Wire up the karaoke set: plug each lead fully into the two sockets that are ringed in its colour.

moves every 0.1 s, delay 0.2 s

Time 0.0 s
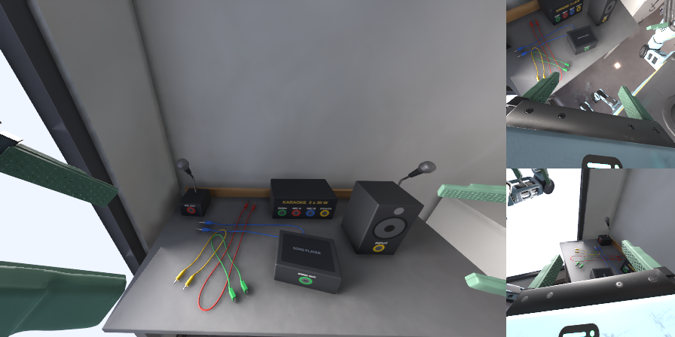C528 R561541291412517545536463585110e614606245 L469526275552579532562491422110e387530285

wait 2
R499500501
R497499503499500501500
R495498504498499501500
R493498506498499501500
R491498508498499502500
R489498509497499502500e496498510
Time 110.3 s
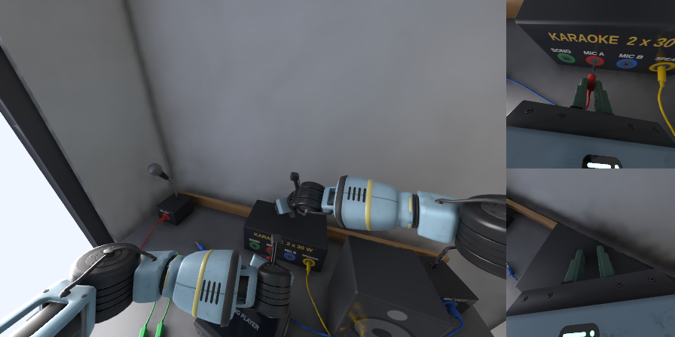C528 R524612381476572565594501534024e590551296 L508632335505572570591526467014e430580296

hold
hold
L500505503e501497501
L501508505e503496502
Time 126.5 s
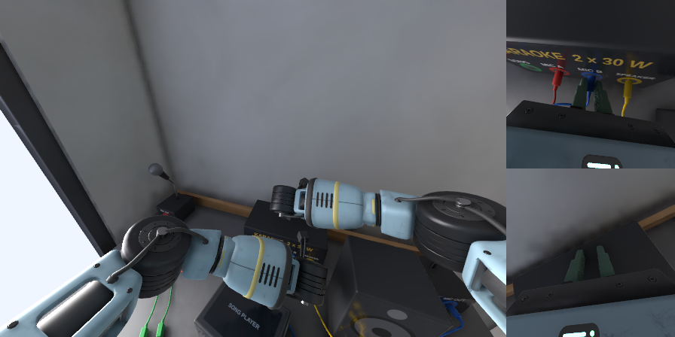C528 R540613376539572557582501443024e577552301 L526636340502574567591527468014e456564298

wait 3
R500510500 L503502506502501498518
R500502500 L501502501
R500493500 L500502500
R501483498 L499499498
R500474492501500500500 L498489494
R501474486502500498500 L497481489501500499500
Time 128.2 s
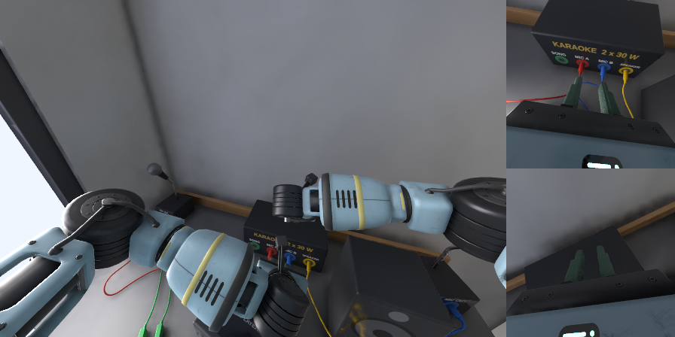C528 R540600363542568561582500443024e584544297 L512616323515566574594513470032e434552301

L456470497503498496500
L456469500502499497500e450479485
L457469503502499497500e446477481
R500500500 L457468505502499497500e446479475
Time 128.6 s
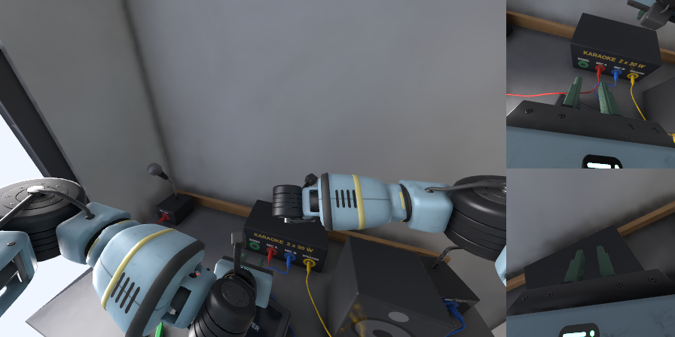C528 R540600363542568561582500443024e584543297 L493603320519561577596506472032e413545299

L458469508501499497500e448483470
L460468513502499497500e450483466
L465472518e456487467
L471471524501500498500e467490470
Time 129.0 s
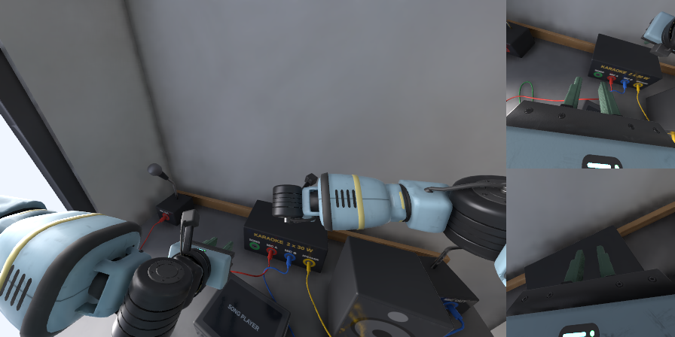C528 R540599363542568561582500443024e584543297 L475589322521557579596502473032e390536288

L481479529e481493480
L490486530e493494492
L498493525e502497501
L501494519e503499503
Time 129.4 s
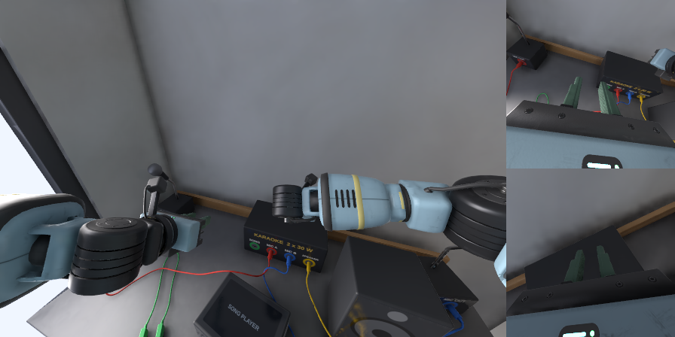C528 R540600363542568561582500443024e584543298 L463578332523556580596499473032e376531276

L501498510e504499503
L500500503
hold
hold
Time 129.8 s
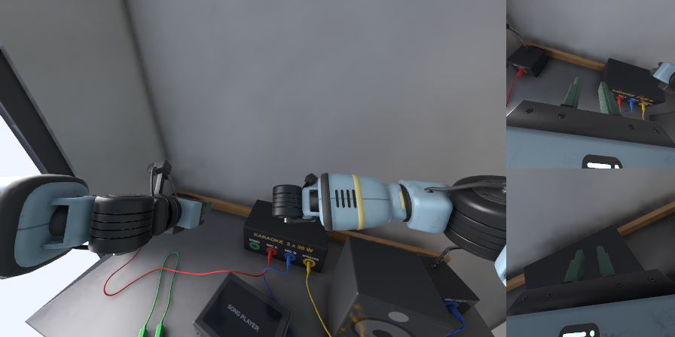C528 R540600363542568561582500443024e584543297 L462575340522556580596499474032e377530276

hold
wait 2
L500500499
hold
hold
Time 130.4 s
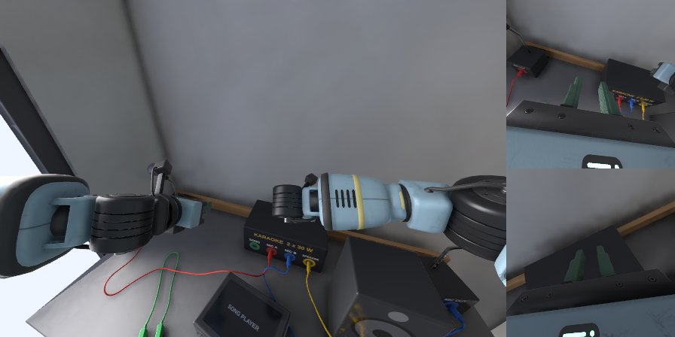C528 R540600363542568561582500443024e584543298 L462576340522556580596499474032e377530276

hold
B498502500
B493506500
B486511500
L498499498 B478518500
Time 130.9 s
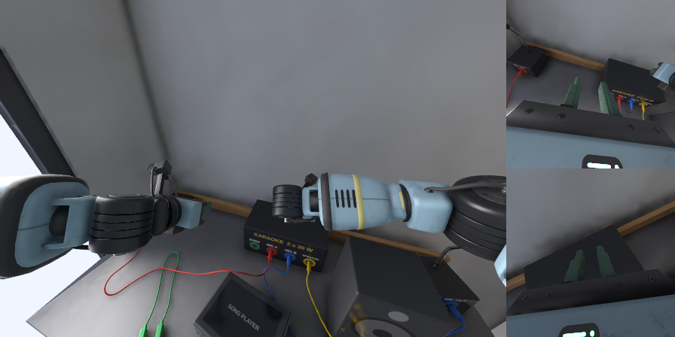C529 R540600363542568560582500443024e583543297 L462576340522556580596500474032e376530276

B472523500
B466528500
B461532500
B459534500
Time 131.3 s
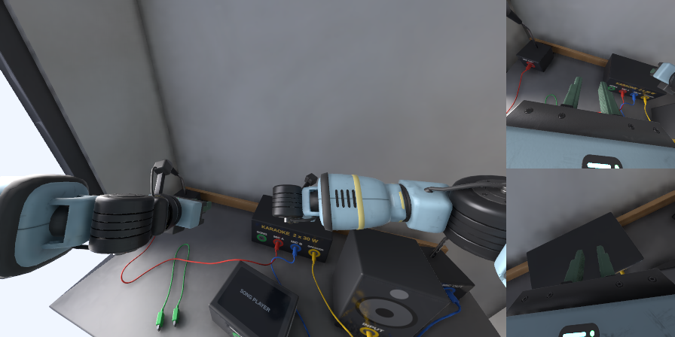C529 R540600363542568561582500443024e585543299 L462575340522556580596500474032e378530278

B457535500
B457535500
B458534500
B461532500
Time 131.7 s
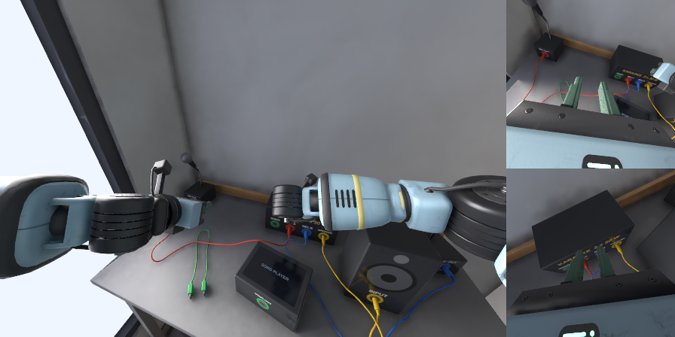C528 R540600363542568561582500443024e586543300 L462575340522556580596499474032e378530279

B464529500
B469525500
B475520500
B482515500
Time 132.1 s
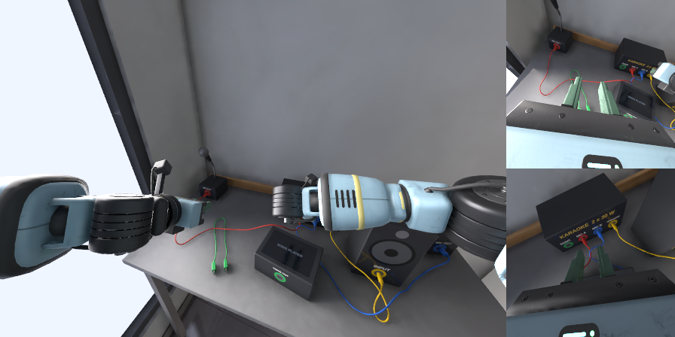C528 R540600363542568561582500443024e585543300 L462575340522556580596499474032e378530278

B489509500
hold
hold
hold
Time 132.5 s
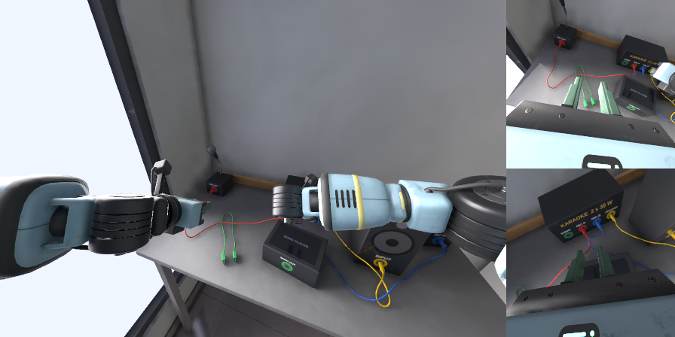C528 R540600363542568561582500443024e584543298 L462575340522556580596499474032e377530277

hold
hold
hold
hold
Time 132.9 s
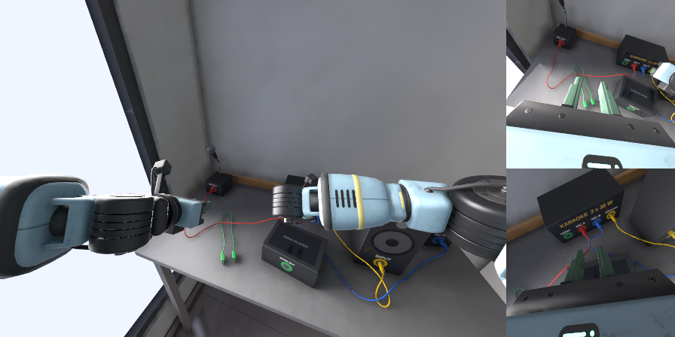C529 R540600363542568561582500443024e584543297 L462575340522556580596499474032e376530276

hold
R490504496500496500500
R479508491500492500500
R467513487499489500500
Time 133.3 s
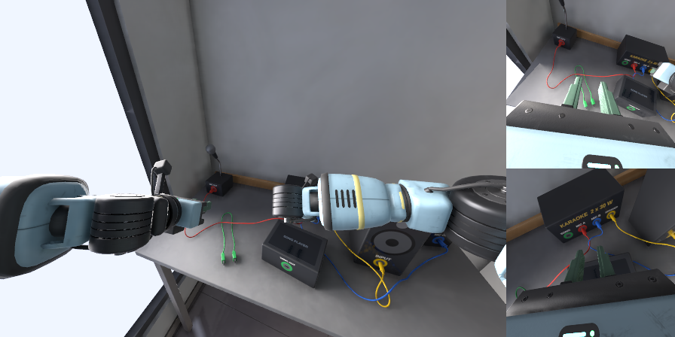C528 R540600363541568561583500444024e584543297 L462575340522556580596499474032e376530276

R459514484499486501522
R454514481499483501500
R451512480499482500500e482503504
R449511479499482500500e477502505
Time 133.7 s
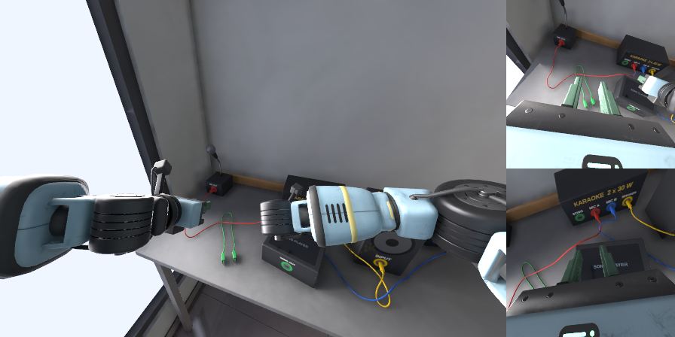C528 R525605357529569567592500460040e580546299 L462575340522556580596499474032e377530276

R449512479499481500500e477504504
R452517480499482500500e478509503
R453521481499483500500e476512502
R457529482498485500500e476517502
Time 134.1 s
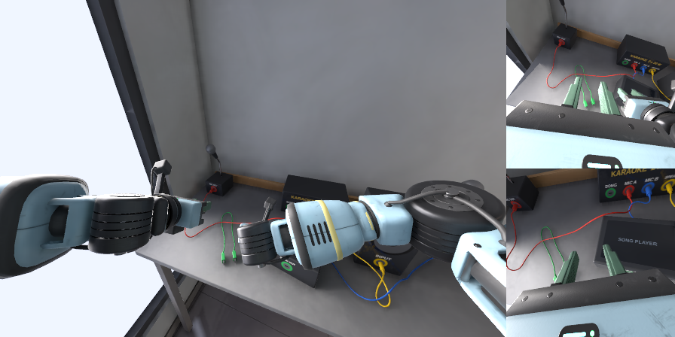C528 R503610348510569571599500486046e571548301 L462575340522556580596499474032e377530276

R462530485499487501500e479518500
R471530490499489500500
R479527495500492500500
R488525498500495500500
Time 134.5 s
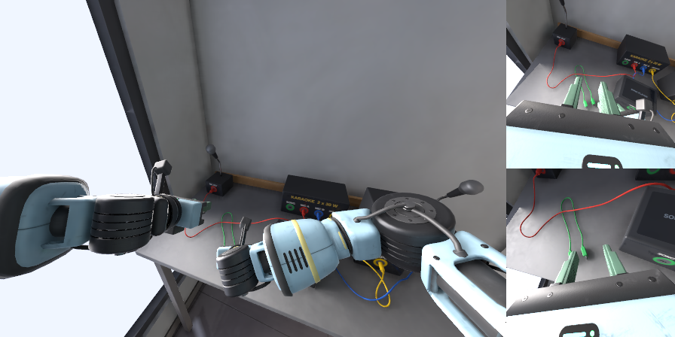C529 R485623341495571571600500507046e560555301 L462576340522556580596499474032e377531276

R494518501
R498509502
hold
R500500500
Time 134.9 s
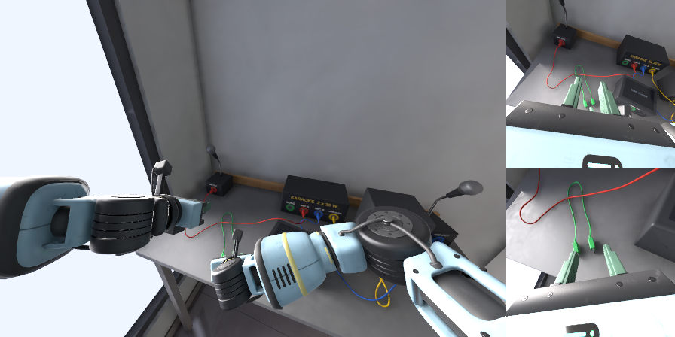C528 R480632341491571570599500513046e556562301 L462576340522556580596499474032e377530276

hold
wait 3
R500506507499497500484
R499512514499495500500
R500518515500495500500
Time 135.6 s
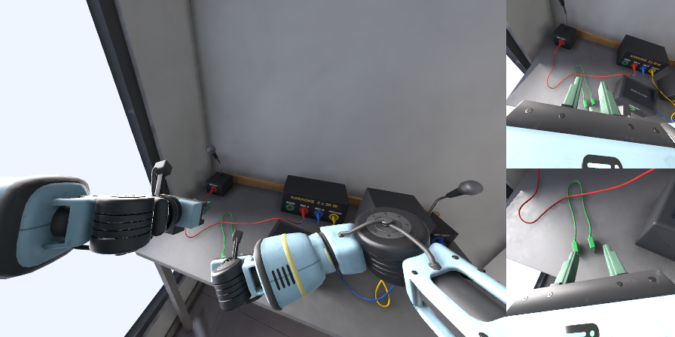C528 R480633341490571570599500514046e555562301 L462576340522556580596499474032e377530277

R499520511500496501500e499509499
R499518506500497501500
R499512502
R500506501
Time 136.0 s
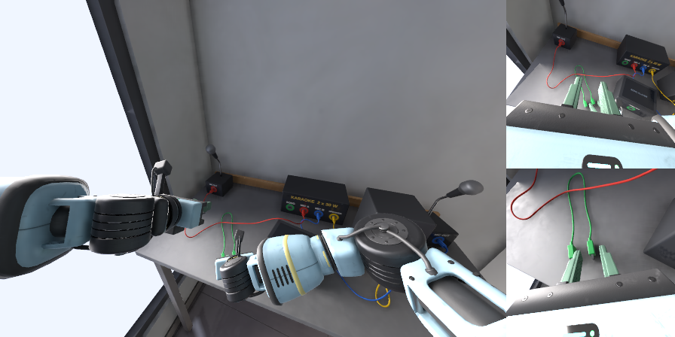C528 R480640346485571569598501520030e556565300 L462576340522556580596499474032e376530276

hold
hold
R500500499500500500470
hold
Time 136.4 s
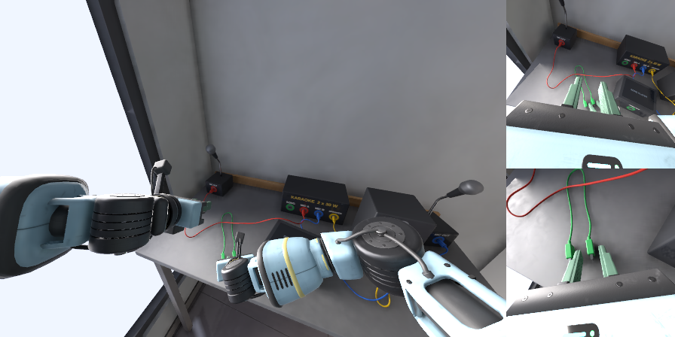C528 R480642347484571569598501521030e555567300 L462575340522556580596499474032e376530276

hold
hold
hold
hold
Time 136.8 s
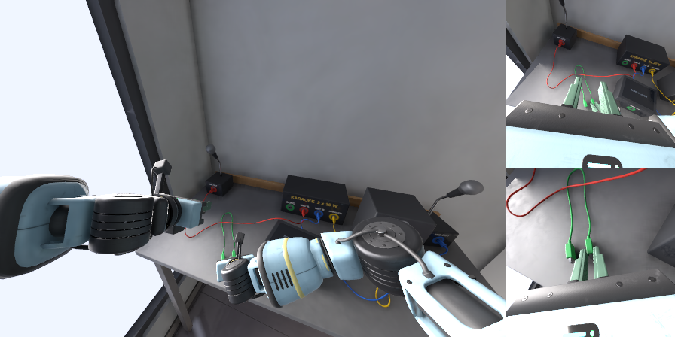C528 R480642347484571569598501521011e555567300 L462575340522556580596499474032e376530276

R500489501500499499500
R501477503500498498500
R502465506501494496500e508471505
R503458508502489494500e509463505
R504457511502486492500
